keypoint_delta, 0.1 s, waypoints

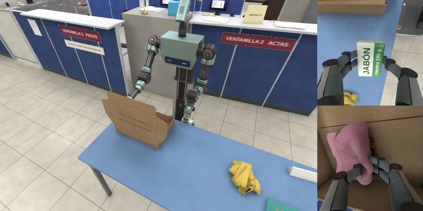R -255 1085 1000, 10 98 19, -45 21 -87, 2, tips 0 -14 145, 12 5 145, -12 6 145. L 215 975 906, -6 99 -12, 46 14 88, 50, tips 0 34 146, 12 -33 147, -12 -33 147. Base. Camera 1122, -1 67 74, 100 2 0

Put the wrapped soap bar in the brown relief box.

R497506496497502495501500503t500529483i500478488m500479489 L500500500494497487506501514t500486497i500512498m500511498 B501500500
